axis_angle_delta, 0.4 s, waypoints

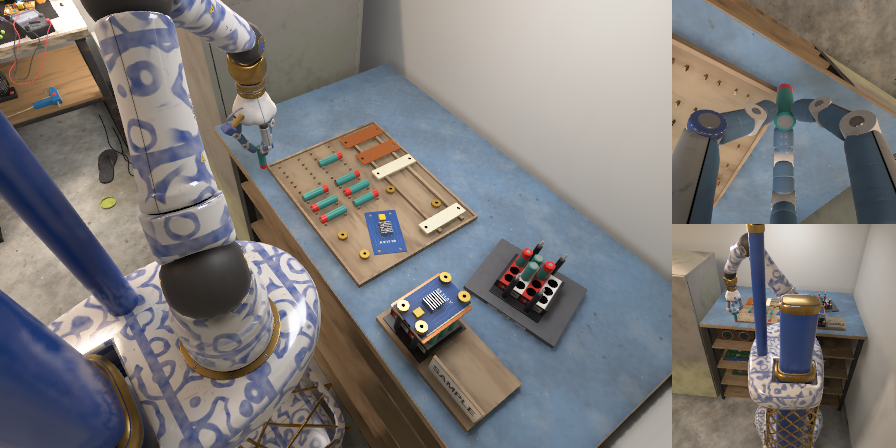R 333 364 938, -1 0 -100, 8 100 0, 14, tips 0 -15 146, 14 8 146, -13 7 146. Base. Camera 16 -317 1597, 38 48 -79, 79 -61 2

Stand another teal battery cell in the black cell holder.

position: 0.7 -1.4 7.0; rotation: -0.07 -0.03 1.00 0.5; gripper: 0.0; thumb: 0.0 0.5 -0.2; index: -0.6 -0.3 -0.3; middle: 0.6 -0.3 -0.3
base: 0.0 0.0 0.0
